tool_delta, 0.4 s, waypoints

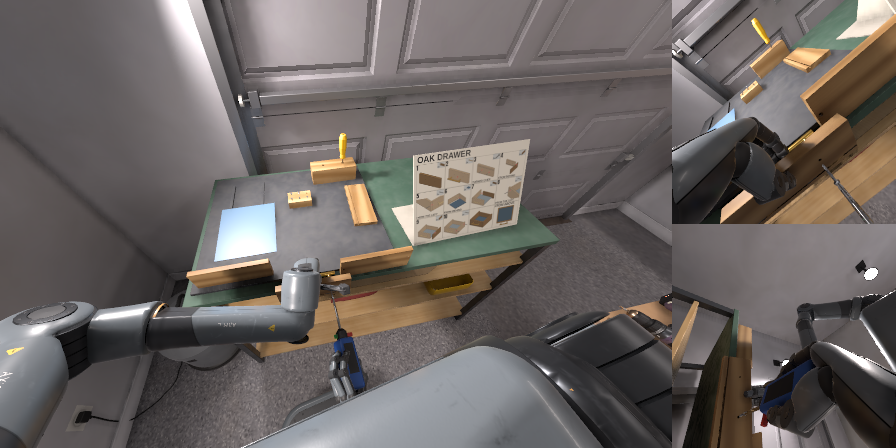R 24 638 119, -19 -8 98, -80 -57 -20, 37, tips 18 20 123, 26 71 125, 6 75 124, -14 67 121. L -63 604 299, 1 100 -1, 13 -1 -99, 11, tips 17 -33 123, 25 -61 124, 6 -61 124, -14 -60 121. Base. Camera 635, 0 75 66, 100 0 0

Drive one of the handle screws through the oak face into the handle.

R499500502500500500485t506543483i498469489m499480492r500499499 L500500499500500500489t507458476i498526488m500513493r499505498 B500500500
